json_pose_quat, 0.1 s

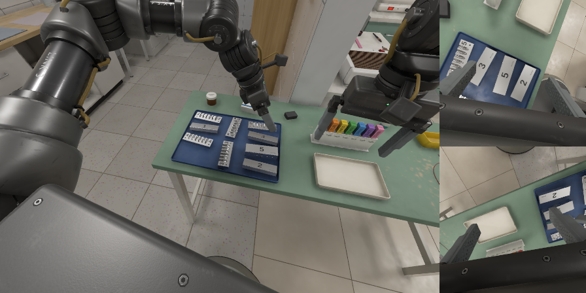R 439 -127 292, 0 0 -100, 0 100 0, 110. L 569 49 200, 13 -51 -85, -94 -34 6, 110. Camera 121 29 564, 58 24 -78, 38 -93 0
{"right": {"position": [0.439, -0.127, 0.292], "rotation": [0.000, 0.000, -1.000, 0.000], "gripper": 0.110}, "left": {"position": [0.569, 0.049, 0.200], "rotation": [0.179, 0.793, -0.546, 0.204], "gripper": 0.110}}

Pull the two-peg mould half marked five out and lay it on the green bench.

{"left": {"position": [0.569, 0.043, 0.200], "rotation": [0.177, 0.762, -0.584, 0.218]}}
